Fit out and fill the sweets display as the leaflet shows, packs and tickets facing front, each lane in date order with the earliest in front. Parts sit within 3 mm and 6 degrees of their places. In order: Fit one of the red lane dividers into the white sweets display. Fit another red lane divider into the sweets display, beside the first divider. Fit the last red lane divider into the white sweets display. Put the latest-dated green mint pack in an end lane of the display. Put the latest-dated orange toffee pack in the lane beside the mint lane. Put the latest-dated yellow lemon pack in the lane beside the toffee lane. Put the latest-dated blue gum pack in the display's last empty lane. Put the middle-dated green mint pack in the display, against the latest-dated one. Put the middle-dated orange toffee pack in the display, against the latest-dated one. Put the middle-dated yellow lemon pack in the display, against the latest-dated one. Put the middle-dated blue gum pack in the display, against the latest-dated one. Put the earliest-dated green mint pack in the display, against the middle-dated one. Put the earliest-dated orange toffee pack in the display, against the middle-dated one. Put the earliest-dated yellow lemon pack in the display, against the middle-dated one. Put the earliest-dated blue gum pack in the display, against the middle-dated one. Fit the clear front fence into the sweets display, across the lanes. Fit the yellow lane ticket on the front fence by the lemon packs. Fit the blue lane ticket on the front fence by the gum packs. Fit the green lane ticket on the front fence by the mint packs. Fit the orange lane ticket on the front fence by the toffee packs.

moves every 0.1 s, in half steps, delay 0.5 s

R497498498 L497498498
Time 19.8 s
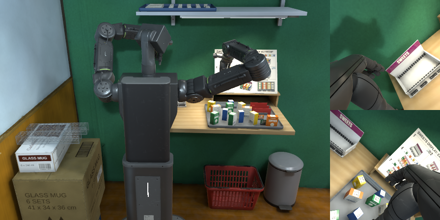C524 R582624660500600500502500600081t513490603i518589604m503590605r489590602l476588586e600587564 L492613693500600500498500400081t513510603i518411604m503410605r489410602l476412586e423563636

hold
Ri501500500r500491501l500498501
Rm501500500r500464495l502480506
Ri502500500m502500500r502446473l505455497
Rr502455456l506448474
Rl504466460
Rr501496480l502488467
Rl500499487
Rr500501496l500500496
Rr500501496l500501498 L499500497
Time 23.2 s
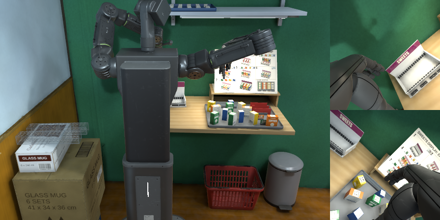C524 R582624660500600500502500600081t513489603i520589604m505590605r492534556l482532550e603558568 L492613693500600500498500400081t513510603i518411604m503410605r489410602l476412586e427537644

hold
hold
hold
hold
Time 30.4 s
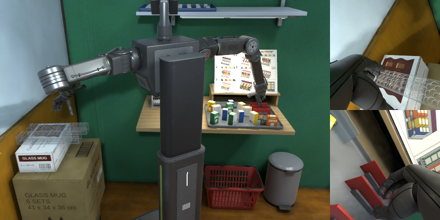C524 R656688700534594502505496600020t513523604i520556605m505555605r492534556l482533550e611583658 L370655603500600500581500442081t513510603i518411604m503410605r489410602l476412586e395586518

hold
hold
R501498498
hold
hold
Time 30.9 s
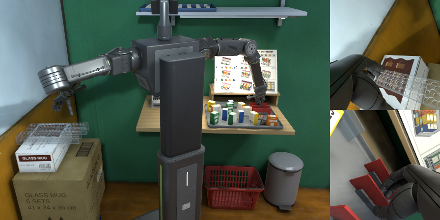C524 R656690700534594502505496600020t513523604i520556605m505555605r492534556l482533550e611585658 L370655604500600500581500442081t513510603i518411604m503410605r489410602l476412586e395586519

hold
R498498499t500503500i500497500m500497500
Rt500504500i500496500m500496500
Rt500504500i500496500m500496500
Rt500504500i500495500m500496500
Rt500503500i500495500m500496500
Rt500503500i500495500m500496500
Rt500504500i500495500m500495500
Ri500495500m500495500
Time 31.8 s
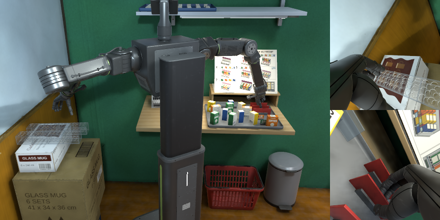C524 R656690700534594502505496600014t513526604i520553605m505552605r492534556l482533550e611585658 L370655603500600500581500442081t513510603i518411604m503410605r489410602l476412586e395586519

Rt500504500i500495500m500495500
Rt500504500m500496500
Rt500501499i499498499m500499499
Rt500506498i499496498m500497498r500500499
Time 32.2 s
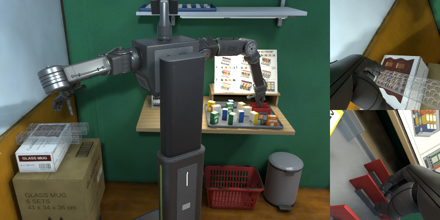C524 R656690700534594502505496600005t513530604i520547605m505547605r492534556l482533550e611585658 L370655603500600500581500442081t513510603i518411604m503410605r489410602l476412586e395586519

Rt501511495i498494497m499495496r500500497l501500498
Rt501513495i498493497m499494497
hold
Rr500500498l500500498
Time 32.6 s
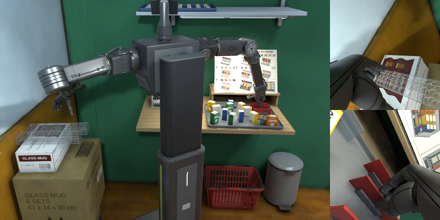C524 R655690700534594502505496600000t513531605i520544606m505544606r492534556l482533550e611584658 L370655604500600500581500442081t513510603i518411604m503410605r489410602l476412586e395586518

Rm500494497r500500498
Rr500500498l500500498
hold
Rr500500498l501501498
hold
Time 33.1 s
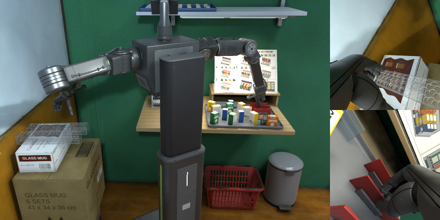C524 R656690700534594502505496600000t513533604i519544605m505544605r492533552l482533547e611585658 L370655604500600500581500442081t513510603i518411604m503410605r489410602l476412586e395586519

hold
Rr500501498l500500498
hold
R499494497
R499476497
R499454497r499501499l500501500
R499422497
R498394499
R498366499
R498348499
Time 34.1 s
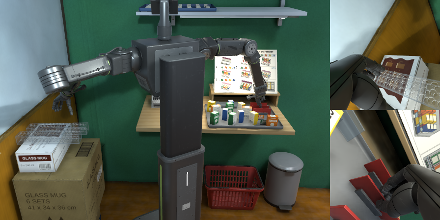C524 R656690700534594502505496600000t513533604i519544605m505544605r492534548l482534543e611584658 L370655604500600500581500442081t513510603i518411604m503410605r489410602l476412586e395586519

R497336501e497378414
R494332501
R481334504
R464346507500496500500
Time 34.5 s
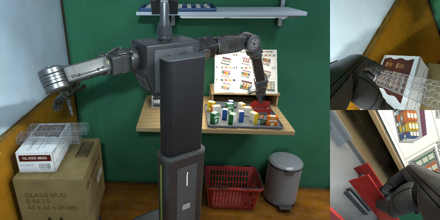C524 R656677700535594502505496600000t513533604i519544605m505544605r491535548l482535543e613570652 L370655604500600500581500442081t513510603i518411604m503410605r489410602l476412586e395586519

R443380513503482502500e508484369
R428416517507470507500e529548351
R417442519511458509500
R397464525511448512500
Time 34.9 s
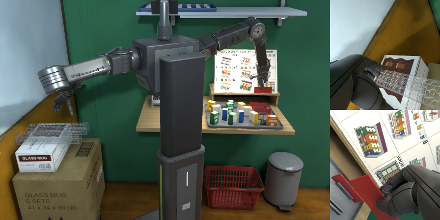C524 R656654701535594502505496600000t513533604i519544605m505544605r491535548l482535543e613555642 L370655603500600500581500442081t513510603i518411604m503410605r489410602l476412586e395586519

R371480534513440513500
R351492543513434516500
R344496547512432518500
R341496548509432518500
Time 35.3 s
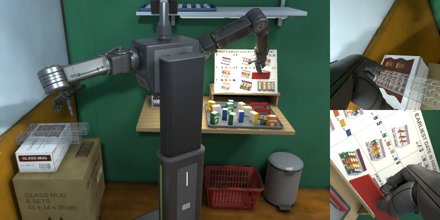C524 R647632703533594507495494600000t513533604i519544605m505544605r491535548l482535543e614551618 L370655604500600500581500442081t513510603i518411604m503410605r489410602l476412586e395586519

R341496548508432520500
R342498546508432520500
R342498546506432521500
R342498546504430522500
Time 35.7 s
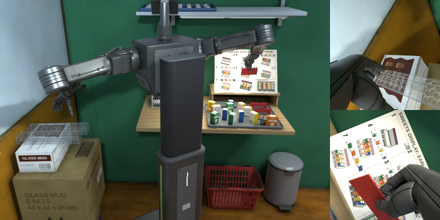C524 R626629709521595523464486592000t513533604i519544605m505544605r491535548l482535543e618568610 L370655603500600500581500442081t513510603i518411604m503410605r489410602l476412586e395586519

R341498543503430521500
R341498540501430520500
R339498537499434516500
R336498533501446506500
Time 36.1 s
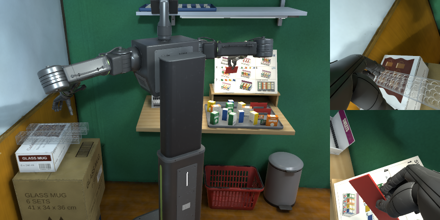C524 R600629717501595531435477572000t513533604i519544605m505544605r491535548l482535543e620581617 L370655603500600500581500442081t513510603i518411604m503410605r489410602l476412586e395586519

R334498526504460493500
R331498519507470483500
R330498514509476479500
R329498508512478479500
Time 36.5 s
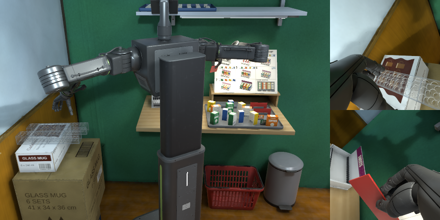C524 R574629724479594528415468543000t513533604i519544605m505544605r491535548l482535543e619587635 L370655603500600500581500442081t513510603i518411604m503410605r489410602l476412586e395586519

R330498507513478477500
R329498504514478478500
R330500502517478478500
R333516502518478476500
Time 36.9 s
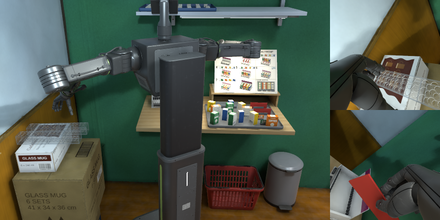C524 R547629729477594524407471521000t513533604i519544605m505544605r491535548l482535543e613584654 L370655604500600500581500442081t513510603i518411604m503410605r489410602l476412586e395586519

R342536503520476477500e381486606 Le499500502
R370574504517482482500
R403610508
R442640507
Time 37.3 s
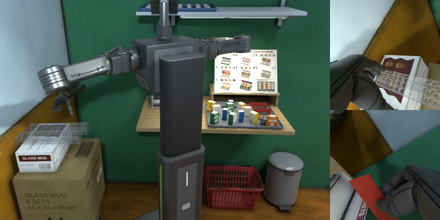C524 R520629731486595528402483508000t513533604i519544605m505544605r491535548l482535543e602581672 L370655604500600500581500442081t513510603i518411604m503410605r489410602l476412586e395586519

R473656508
R493662507e447560522
R500662507e445566518
R500648507e449566512
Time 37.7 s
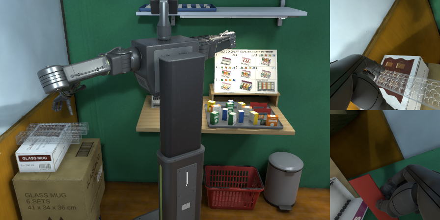C524 R496637733494593535400496495000t513533604i519544605m505544605r491535548l482535543e584581687 L370655604500600500581500442081t513510603i518411604m503410605r489410602l476412586e395586518

R501628506e455564506
R502586504e466546504
R503546502e483526501
R503518499e489510502
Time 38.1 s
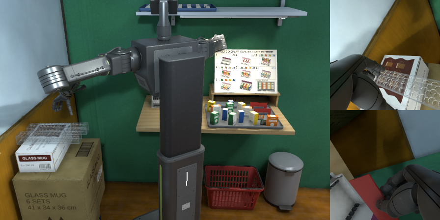C524 R491661735495593536400497494000t513533604i519544605m505544605r491535548l482535543e575590692 L370655604500600500581500442081t513510603i518411604m503410605r489410602l476412586e395585518

hold
hold
hold
R500502507500496507500
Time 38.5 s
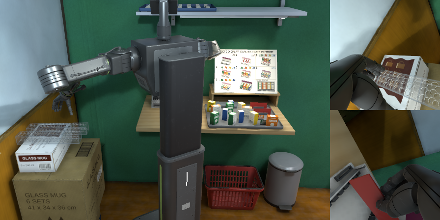C524 R491681736494593536400496494000t513533604i519544605m505544605r491535548l482535543e569598693 L370655604500600500581500442081t513510603i518411604m503410605r489410602l476412586e395585518

R503506514498492513500
R504506515498492513500
R506506509
R504504505501496506500
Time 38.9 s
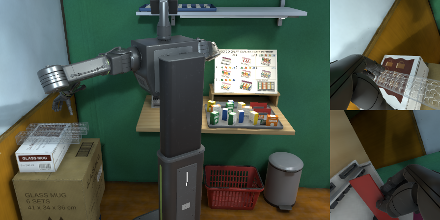C524 R491682736494593537400496494000t513533604i519544605m505544605r491535548l482535543e568598693 L370655603500600500581500442081t513510603i518411604m503410605r489410602l476412586e395585518

R503506502
R500504500
R500504500502502501500
R501504498
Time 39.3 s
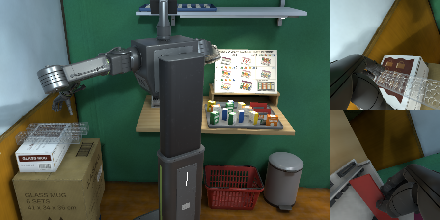C524 R491683738488593535401491491000t513533604i519544605m505544605r491535548l482535543e570605690 L370655604500600500581500442081t513510603i518411604m503410605r489410602l476412586e395585518

R502504497500502500500
R502504497498500499500
R501504498497498501500
R500504500496498499500
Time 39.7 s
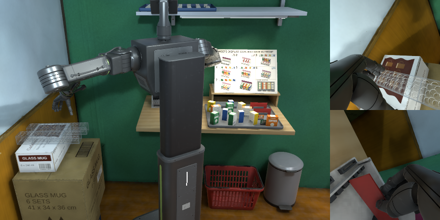C524 R491684738486592536401490489000t513533604i519544605m505544605r491535548l482535543e570607689 L370655603500600500581500442081t513510603i518411604m503410605r489410602l476412586e395585518

R502504501494500501500
hold
hold
hold
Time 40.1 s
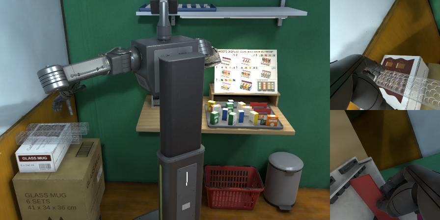C524 R491685738487593535401490490000t513533604i519544605m505544605r491535548l482535543e570607689 L370655603500600500581500442081t513510603i518411604m503410605r489410602l476412586e395585519

hold
R501490503491500499500
R499480504485500497500t500511496i499494498r500501499
R499480504487500498500
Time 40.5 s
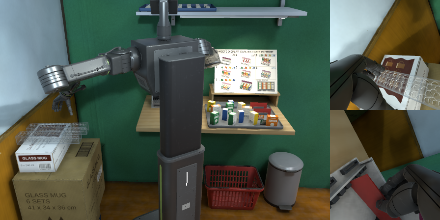C524 R491685738486593533401489490000t513533604i519544605m505544605r491535548l482535543e570608689 L370655603500600500581500442081t513510603i518411604m503410605r489410602l476412586e395585519

R499486502
hold
hold
hold
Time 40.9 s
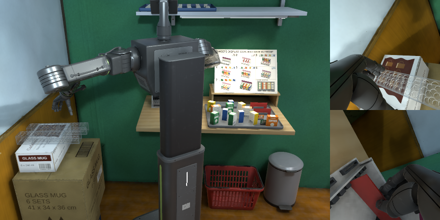C524 R491684738487595530401489491000t513533604i520544605m505544605r491535547l482535543e569608689 L370655603500600500581500442081t513510603i518411604m503410605r489410602l476412586e395585519

hold
R502500497515498503500
R504500493528496504500
R504502493528496504500
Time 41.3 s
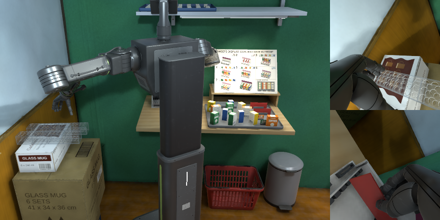C524 R491683738487596526401489491000t513533604i520544606m505544605r491536547l482535543e569607690 L370655603500600500581500442081t513510603i518411604m503410605r489410602l476412586e395585518

R505504496
R504506498
R503506499502498501500
R500504500
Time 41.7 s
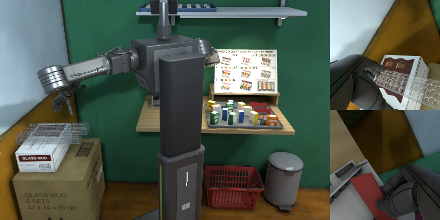C524 R491683738486594532401489490000t513533604i520544606m505544605r491536547l482535543e570607689 L370655604500600500581500442081t513510603i518411604m503410605r489410602l476412586e395585519

R498504499500500500500
R501504498
R501504498
hold
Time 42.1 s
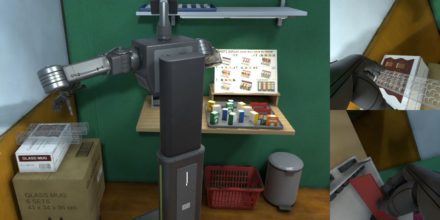C524 R491684738485591539401489488000t512533604i520544606m505544605r491536547l482535543e572607689 L370655603500600500581500442081t513510603i518411604m503410605r489410602l476412586e395585519

R501504498499498502500
R503504499497498501500
R502504501494500501500
hold
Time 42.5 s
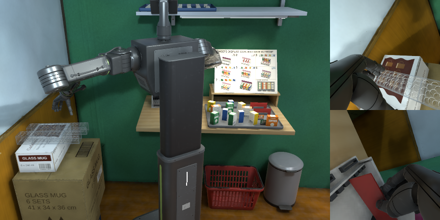C524 R491684738485591539401489487000t512533604i520544606m505544605r491536547l482535543e571608688 L370655603500600500581500442081t513510603i518411604m503410605r489410602l476412586e395585519

hold
hold
hold
R502490504493500500500e496490507
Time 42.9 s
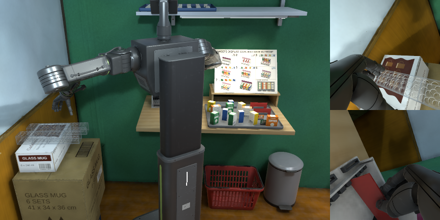C524 R491685738484591537402488487000t513533604i520544606m505544605r491536547l482535543e571610688 L370655603500600500581500442081t513510603i518411604m503410605r489410602l476412586e395585519

R499482504487500501500
R499482504
R500488500493500500500
hold
hold
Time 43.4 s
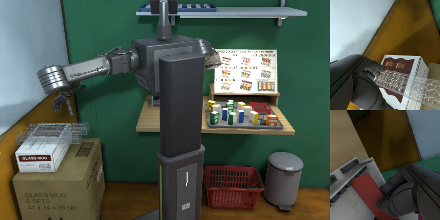C524 R491685738484592536402488487000t513533604i520544606m505544605r491536547l482535543e571610688 L370655603500600500581500442081t513510603i518411604m503410605r489410602l476412586e395585519

hold
R502498497504502501500
R503498495507504500500
R503500495507504500500t501510497i498493497
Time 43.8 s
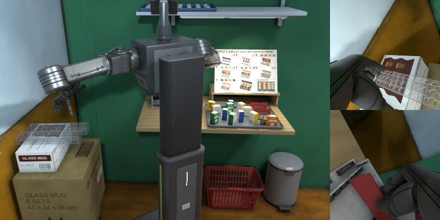C524 R491683738484594531402487488000t513533604i520544606m505544605r491536547l482535543e570608689 L370655604500600500581500442081t513510603i518411604m503410605r489410602l476412586e395585518

R502502497
R501502498
hold
hold
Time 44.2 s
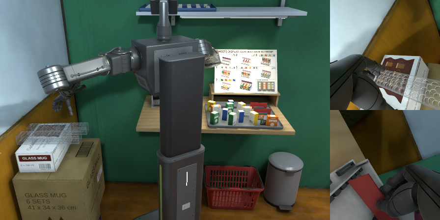C524 R491683738484593532401487489000t512533604i520544606m505544605r491536547l482535543e571607689 L370655604500600500581500442081t513510603i518411604m503410605r489410602l476412586e395585518

hold
Rt502512496i499494498
hold
hold
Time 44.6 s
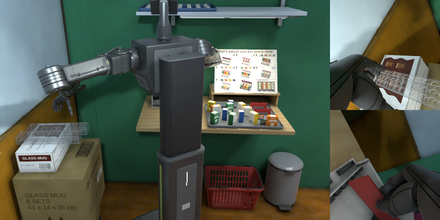C524 R491683738485593534401488490000t512532604i519543605m505544605r491536547l482535543e571607689 L370655603500600500581500442081t513510603i518411604m503410605r489410602l476412586e395585518

R503500499
hold
hold
hold
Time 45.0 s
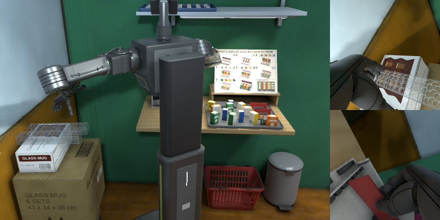C524 R491683738485593534401488490000t513533604i520544605m505544605r491536547l482535543e571607689 L370655604500600500581500442081t513510603i518411604m503410605r489410602l476412586e395585518

R501500498502504497500
R501500498503508495500
R499502497
R498502499501506498500
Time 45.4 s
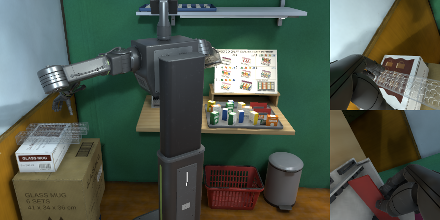C524 R491684738485593534401488490000t513533604i520543606m505544605r491536547l482535543e571607689 L370655604500600500581500442081t513510603i518411604m503410605r489410602l476412586e395585518

R501502498
R502502497
R502504497498500499500
hold
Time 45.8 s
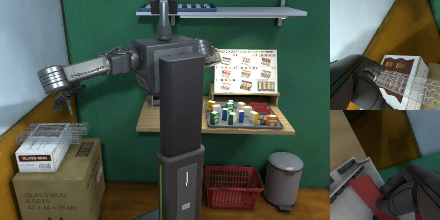C524 R491684738488593536401490493000t513533604i520543606m505544605r491536547l482535543e570605690 L370655604500600500581500442081t513510603i518411604m503410605r489410602l476412586e395585518

R500504500496500499500
R502502501494500501500
hold
R503500499
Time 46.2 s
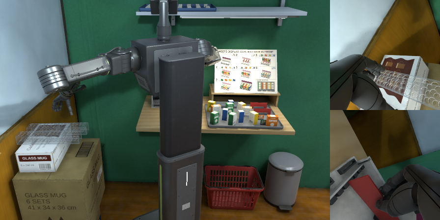C524 R491685738488593536401490494000t513533604i520543606m505544605r491536547l482535543e570605690 L370655604500600500581500442081t513510603i518411604m503410605r489410602l476412586e395585518

hold
hold
R501510498498500499500
R501518498
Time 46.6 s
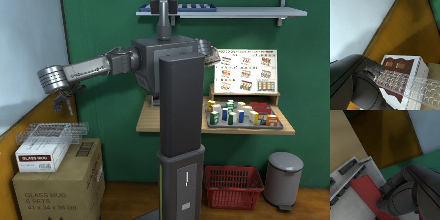C524 R491685738488594533401490494000t513533604i520544606m505544605r491536547l482535543e570606690 L370655604500600500581500442081t513510603i518411604m503410605r489410602l476412586e395585518

R501518498
hold
hold
hold
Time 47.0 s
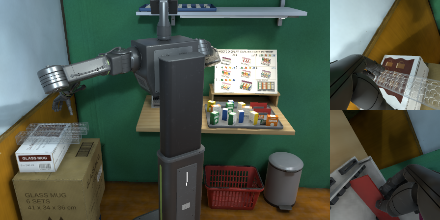C524 R491686738488594533401490494000t513533604i520544606m505544605r491536547l482535543e570607690 L370655603500600500581500442081t513510603i518411604m503410605r489410602l476412586e395585518

hold
Rt501506498i499497499m500497499
Rt500499500i500499500m500499500
Ri500501500m500501500
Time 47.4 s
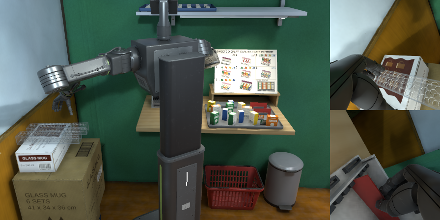C524 R491688738489594532401490494000t513533604i520544606m505544605r491536547l482535543e569609690 L370655604500600500581500442081t513510603i518411604m503410605r489410602l476412586e395585518

Rt500498500i500502500m500502500
Rt500498500i500503500m500503500
Rt500498500i500503500m500503500
Rt500492500i500510500m500509500r500500502l500500502
Rt500494500r500499503l500499503
Rr500498506l500499505
